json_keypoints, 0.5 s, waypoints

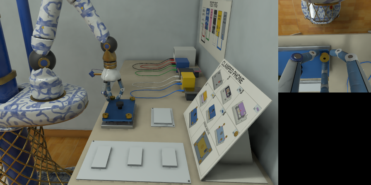R 358 27 59, 0 1 -100, 54 84 1, 33, tips 0 -25 147, 21 12 147, -22 13 147. Base. Camera 532 -991 505, -4 92 -38, 100 4 -1
{"arm": {"points": [357.4, 26.7, 178.6, 343.4, 5.0, 58.4, 372.1, 50.0, 58.8], "thumb": [0.0, -24.6, 146.9], "index": [21.2, 12.2, 146.8], "middle": [-21.6, 12.5, 146.9]}, "base": [0.0, 0.0, 0.000]}

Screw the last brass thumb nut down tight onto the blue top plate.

{"arm": {"points": [357.4, 25.9, 179.4, 372.4, 4.5, 59.3, 344.2, 49.0, 59.4], "thumb": [0.0, -24.3, 146.4], "index": [20.9, 12.3, 146.8], "middle": [-21.1, 12.2, 146.5]}, "base": [-0.2, 0.0, 0.000]}
